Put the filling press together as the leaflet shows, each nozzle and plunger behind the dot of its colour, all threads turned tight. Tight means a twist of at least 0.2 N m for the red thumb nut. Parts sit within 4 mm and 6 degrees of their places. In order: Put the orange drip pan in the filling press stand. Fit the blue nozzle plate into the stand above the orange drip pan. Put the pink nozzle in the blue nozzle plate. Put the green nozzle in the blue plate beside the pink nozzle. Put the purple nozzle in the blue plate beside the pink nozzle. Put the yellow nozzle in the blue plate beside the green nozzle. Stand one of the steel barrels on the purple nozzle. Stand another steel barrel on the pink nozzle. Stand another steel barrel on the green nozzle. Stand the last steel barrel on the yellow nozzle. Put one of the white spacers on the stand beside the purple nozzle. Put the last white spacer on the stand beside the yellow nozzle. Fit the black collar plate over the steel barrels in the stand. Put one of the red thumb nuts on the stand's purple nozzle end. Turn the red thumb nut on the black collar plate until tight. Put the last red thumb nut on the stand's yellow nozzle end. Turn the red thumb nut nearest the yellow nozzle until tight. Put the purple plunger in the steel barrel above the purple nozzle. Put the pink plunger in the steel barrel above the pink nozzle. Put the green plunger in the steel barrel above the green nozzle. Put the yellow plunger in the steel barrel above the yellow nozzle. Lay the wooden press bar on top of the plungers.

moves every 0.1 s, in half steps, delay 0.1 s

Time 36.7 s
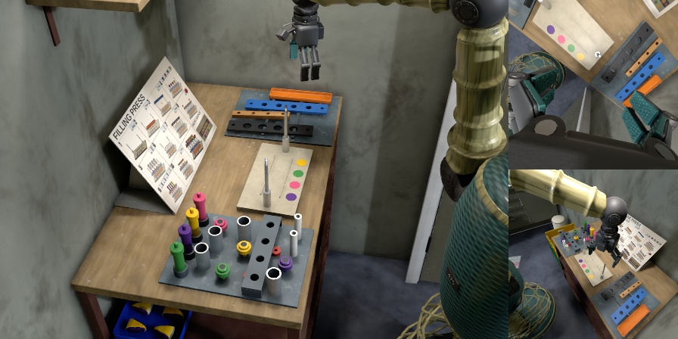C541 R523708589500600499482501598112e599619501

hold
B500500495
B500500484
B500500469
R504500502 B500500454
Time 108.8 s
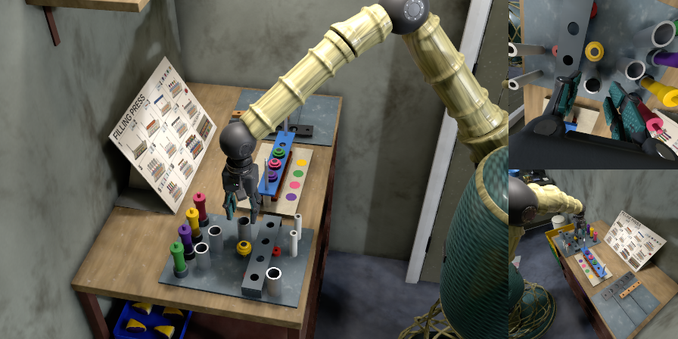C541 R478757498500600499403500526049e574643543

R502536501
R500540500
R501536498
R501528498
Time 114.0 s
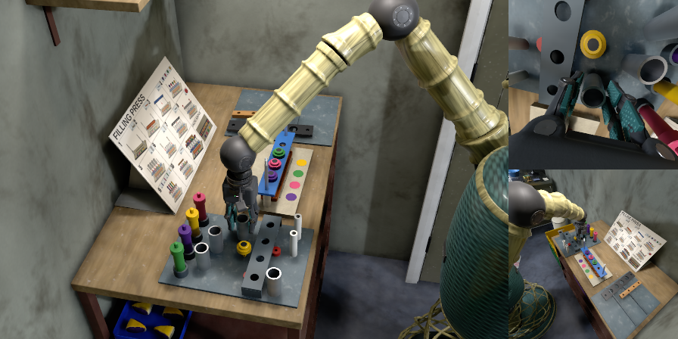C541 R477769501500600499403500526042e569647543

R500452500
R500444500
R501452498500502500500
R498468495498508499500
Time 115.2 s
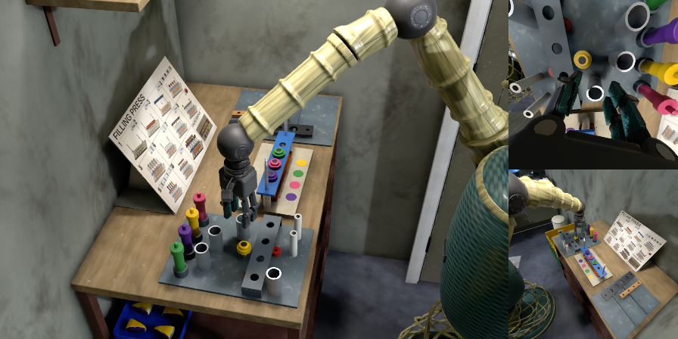C541 R476756495500600499423500563047e575640532

R496500482500534500500
R498498483500534500500
R497498485500536500500
R497500485500536500500
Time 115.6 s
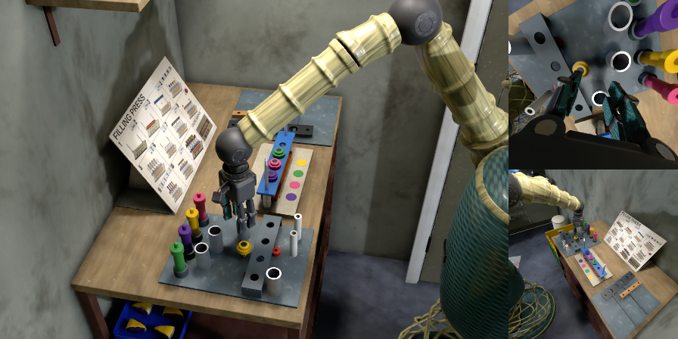C541 R475756492500600499443501582047e575639523

R498502483501536498500
R498500483501536498500
R498500483500534500500
R500500484500534500500e503500470
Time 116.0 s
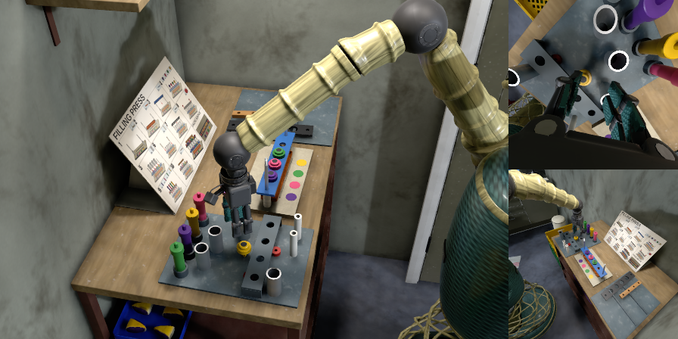C541 R474756488500600499468501595047e575639514

R499500486500534500500e499502486
R497500485500532500500e496502498
R498504487500526500500e497504494
R498516490500518500500e493506487
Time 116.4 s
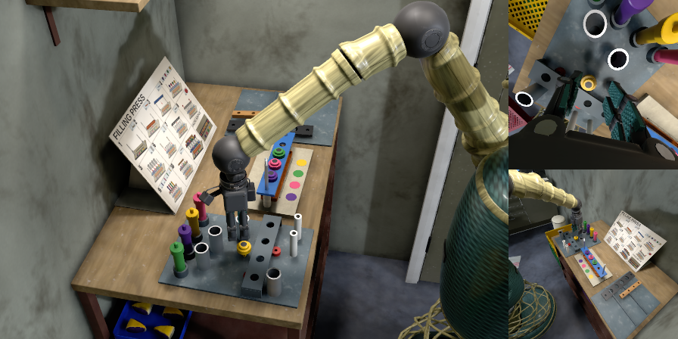C541 R474756485500600499490501599047e575639510

R499528493500512500500
R501528498500506500500
R502520501
R500510500
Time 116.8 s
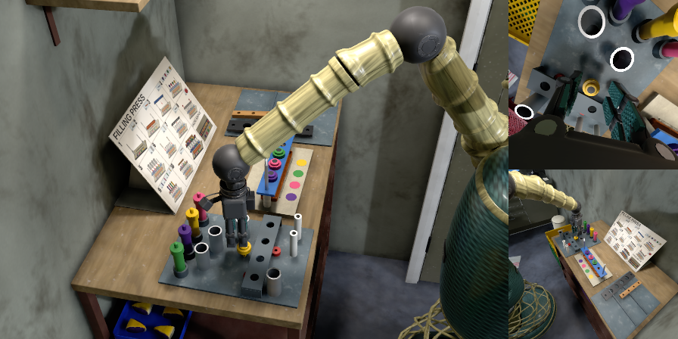C541 R474761483500600499500501600047e573641508

hold
hold
hold
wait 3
R502516501e492506516
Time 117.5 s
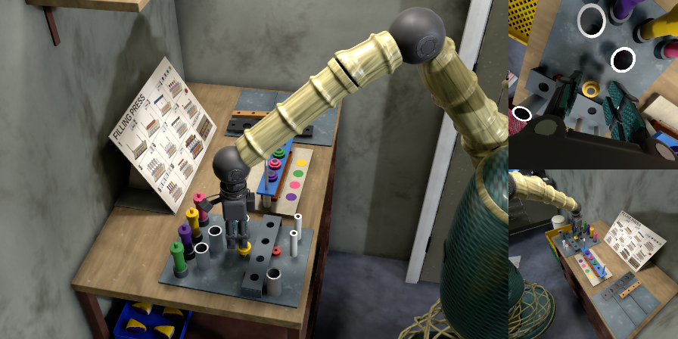C541 R474762484500600499500501600047e573642508

R502530501e483512527
R500534500e482512520
R500530500e486510506
R501524498e490508497
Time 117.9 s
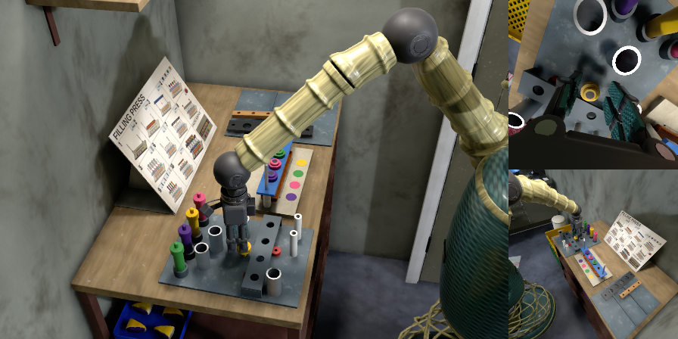C541 R474768484500600499500501600047e570644511

R501518498e493504496
R500510500e496502500
R500506500e497502501
R500504500e500502500
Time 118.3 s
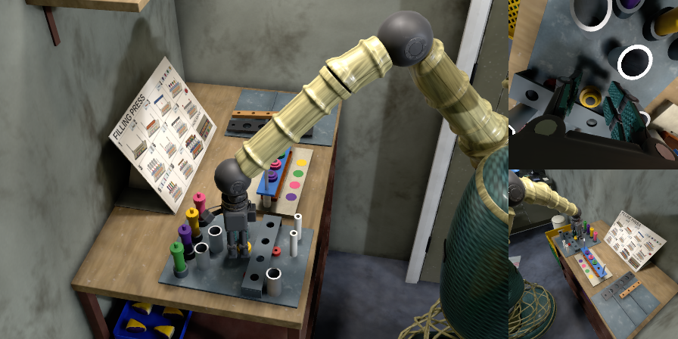C541 R474772484500600499500501600047e568645511

hold
hold
R500498500502500501483
hold
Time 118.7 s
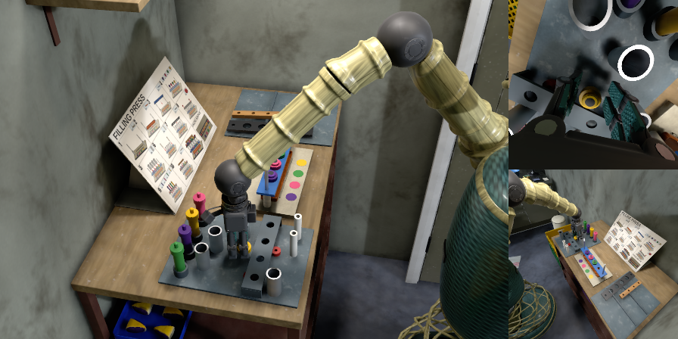C541 R474772484500600499500501600047e568645511

hold
hold
hold
hold
R500474500
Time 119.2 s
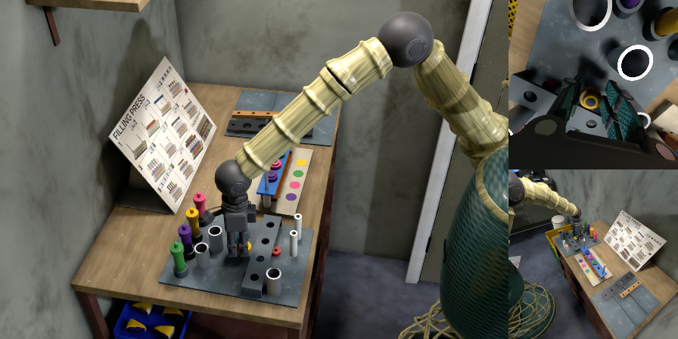C541 R474772484500600500500500600036e568645510

R500446500
R501418498
R502404501
R502398508498496499500
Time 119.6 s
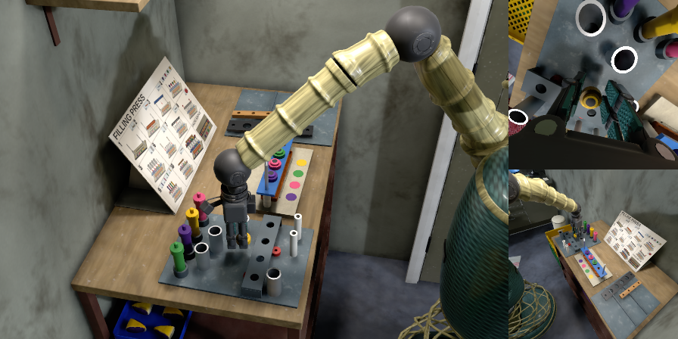C541 R474762484499600500500500600036e573641511

R507398517498492499500
R513406539500486500500
R520418556500478500500
R526436570501470498500
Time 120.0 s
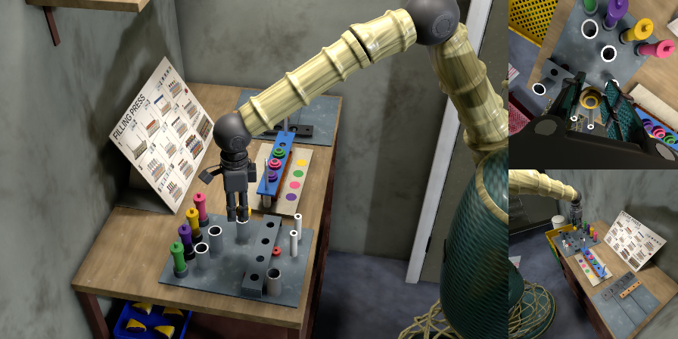C541 R476739488499600499493500600036e582635517

R529448581501466498500e538484586
R530458584500464500500
R530462584500464500500
R532464585501464498500
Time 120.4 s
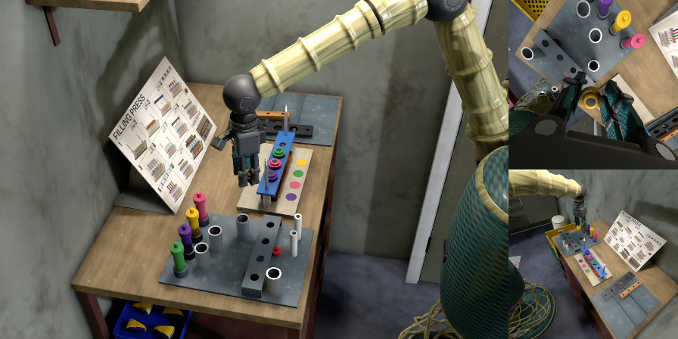C541 R482727505499600499469501595036e592630535

R532470585501464498500
R529486586501464498500
R529502586500464500500
R530522584502464501500
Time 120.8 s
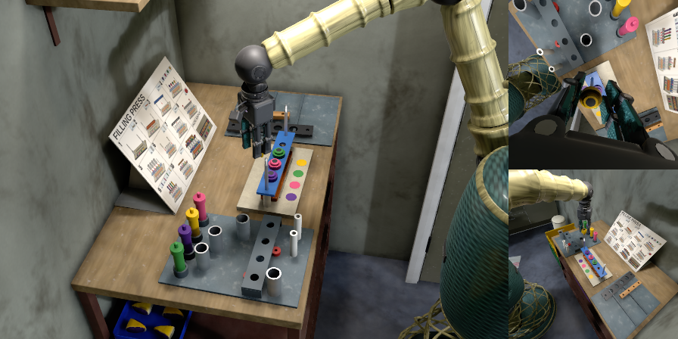C541 R489721524499600499443501582036e600630554

R531536582502464501500
R530548580501466498500e519528583
R528556579501466498500
R527562580500466500500
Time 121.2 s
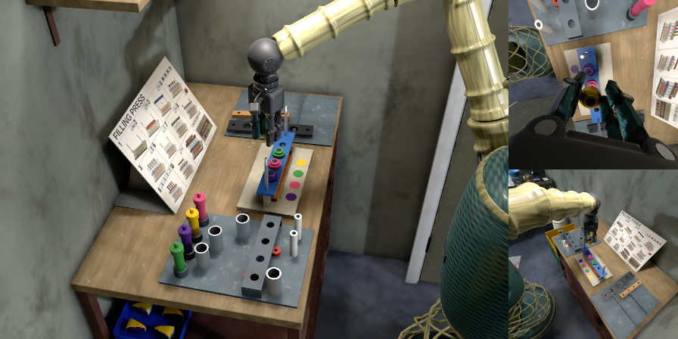C541 R496729543499600499423500564036e606635572

R528562579500468500500
R529560577502468501500
R528556571502470501500
R523546560500474500500
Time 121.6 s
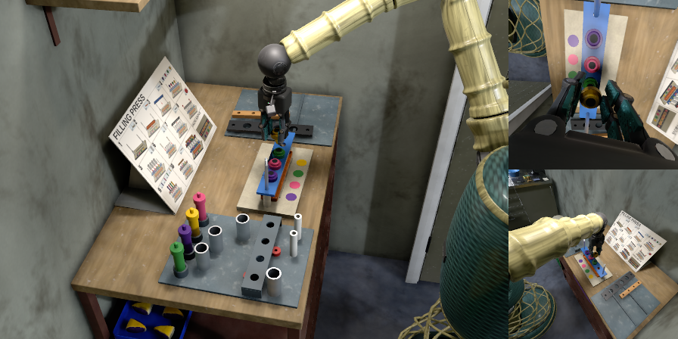C541 R501741558499600499411500545036e611643589

R517534545500480500500e512528545
R510522528503488499500e507520529
R506512514503494499500e504510514
R502504505500496500500e502504505
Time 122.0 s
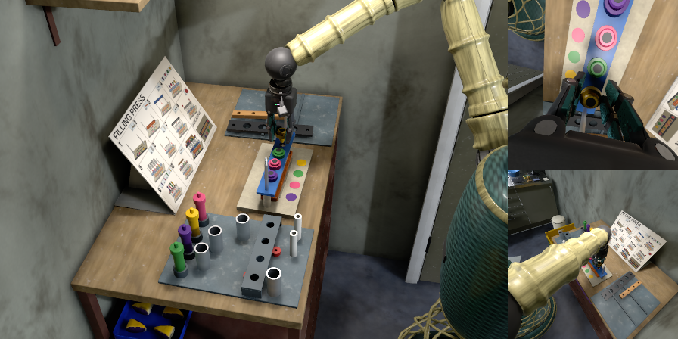C541 R506750571499600499404500528036e614649599

hold
hold
hold
hold
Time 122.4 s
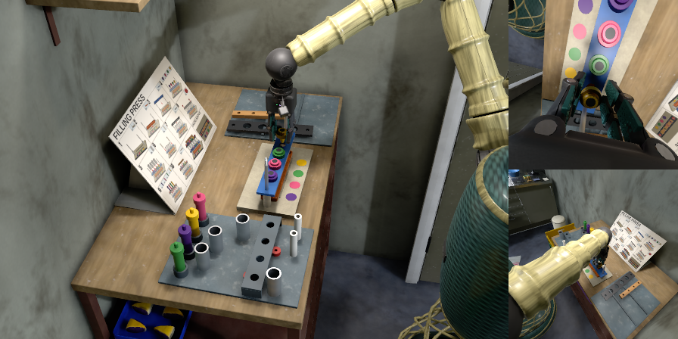C541 R506751572499600499403500526036e614650600

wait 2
R503518499
R504536497
R503540499
R501530498
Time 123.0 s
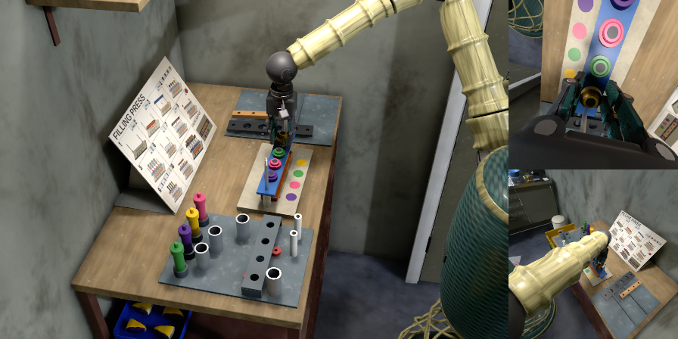C541 R506754572499600499403500526036e613650600

R501518498
R501512498
hold
hold
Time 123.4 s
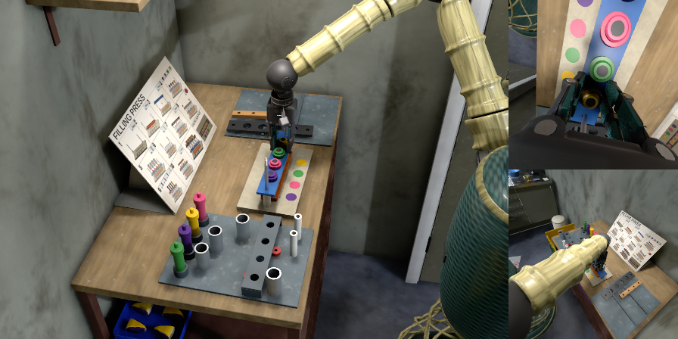C541 R506760572499600499403500526036e611651600

R500500500
hold
hold
hold
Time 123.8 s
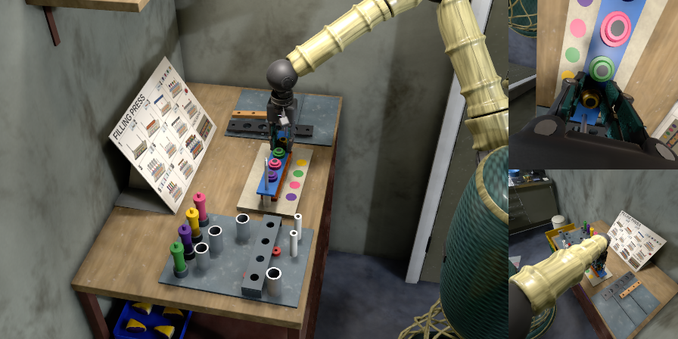C541 R506760572499600499403500526036e611651600

R501500498500500500510
R501500498500500500509
hold
hold
hold
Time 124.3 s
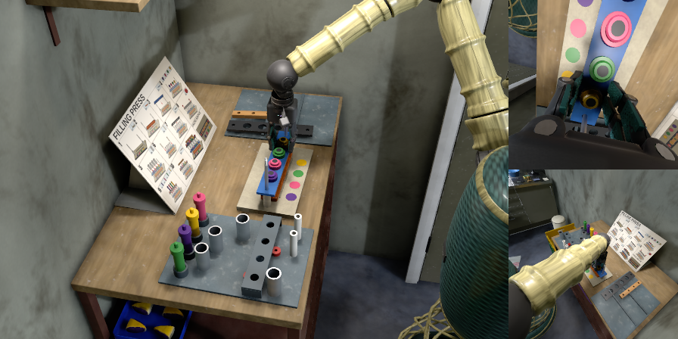C541 R507760572499600499403500526045e611651600

hold
R498482499
R497464496
R493456483
R487456468
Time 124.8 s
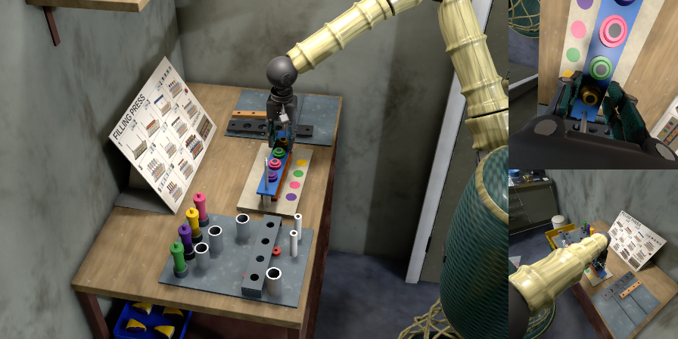C541 R506756572499600499403500526045e613650600

R479446450
R474432434
R472424426
R470426425500500500504e479478455
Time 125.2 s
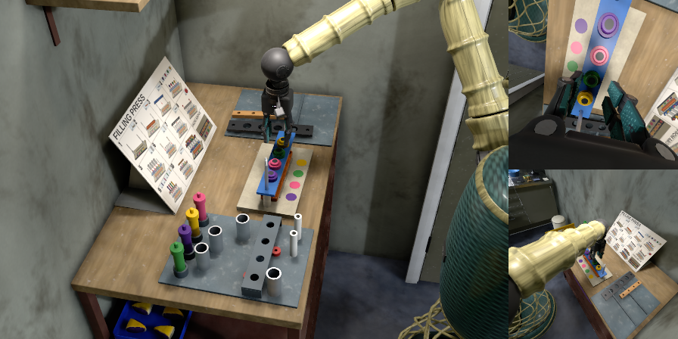C541 R503746564499600499403500526045e611645592

R469430427e476480456
R469434427e474480450
R466446419e466482445
R463464408e457488441
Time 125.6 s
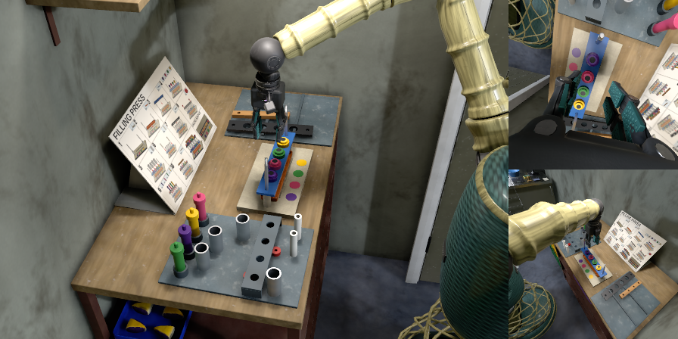C541 R495728545499600499403500526049e606640581

R460490406500500500500e449494439
R460512406e443500440
R463532408500500500500
R464546410
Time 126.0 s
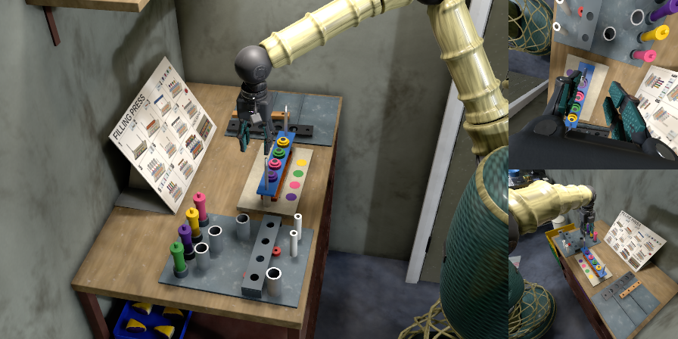C541 R487725525500600500403500526049e595638568

R466558419
R471568428
R479580446
R485586460
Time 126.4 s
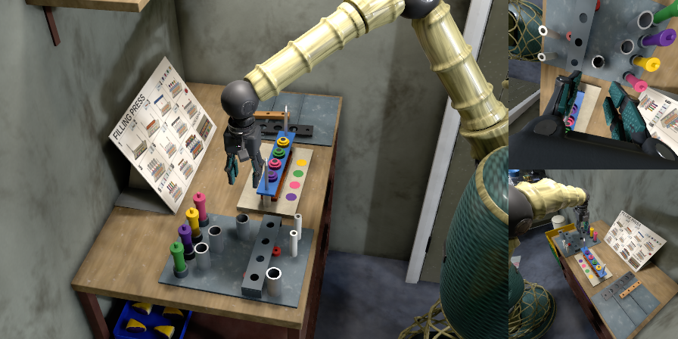C541 R479737507500600500403500526049e582641555

R492576480
R498560492
R501540498
R502524501500500500500
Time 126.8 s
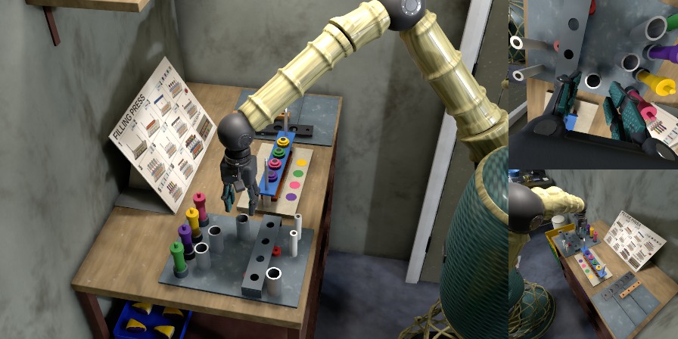C541 R477753501500600500403500526049e573645550

R500510500
R500502500
hold
hold
hold
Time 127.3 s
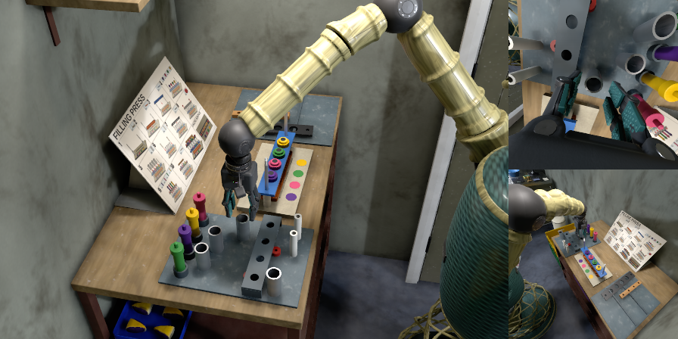C541 R477757501500600500403500526049e572646550

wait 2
R500518500e491508509
R498536499e484516509
R498542499498500499500e483514502
R501538498e488512498
